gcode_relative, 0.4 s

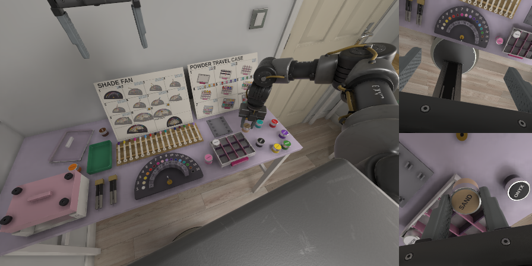R 486 -452 95, 1 0 -100, -58 -81 0, 37. L 512 -9 530, 0 0 -100, 0 -100 0, 110. Base. Camera 118 -32 673, 57 -25 -78, -41 -91 0

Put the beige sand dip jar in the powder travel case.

T1 G91 G1 X-2.7 Y97.1 Z-4.4 A0.4 B-0.1 C-9.7 S28.1
